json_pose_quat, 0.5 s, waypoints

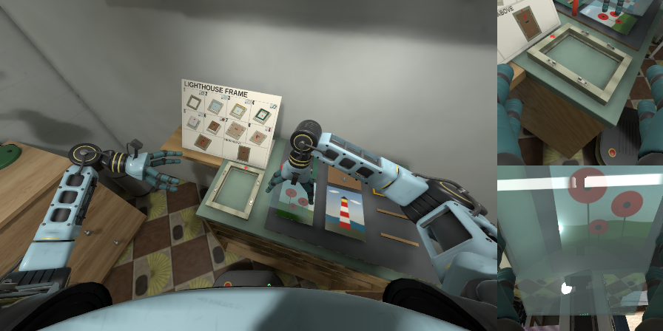R 391 -144 92, -20 2 -98, -33 -94 5, 112, tips 19 -71 128, 19 72 127, -19 72 127, -19 -72 127. L 444 237 151, 12 -89 -44, -97 -20 16, 112, tips 19 66 131, 19 -66 131, -19 -66 131, -19 66 131. Base. Camera 127 0 602, 60 -1 -80, -1 -100 0
{"right": {"position": [0.391, -0.144, 0.092], "rotation": [0.006, 0.980, -0.171, -0.103], "gripper": 0.112, "thumb": [0.019, -0.071, 0.128], "index": [0.019, 0.072, 0.127], "middle": [-0.019, 0.072, 0.127], "ring": [-0.019, -0.072, 0.127]}, "left": {"position": [0.444, 0.237, 0.151], "rotation": [0.384, 0.684, -0.500, 0.367], "gripper": 0.112, "thumb": [0.019, 0.066, 0.131], "index": [0.019, -0.066, 0.131], "middle": [-0.019, -0.066, 0.131], "ring": [-0.019, 0.066, 0.131]}, "base": [0.000, 0.000, 0.000]}

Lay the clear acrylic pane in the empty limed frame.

{"right": {"position": [0.424, -0.030, 0.088], "rotation": [0.002, 0.976, -0.175, -0.130], "thumb": [0.019, -0.068, 0.129], "index": [0.019, 0.067, 0.130], "middle": [-0.019, 0.067, 0.129], "ring": [-0.019, -0.068, 0.129]}, "left": {"position": [0.444, 0.237, 0.152]}}
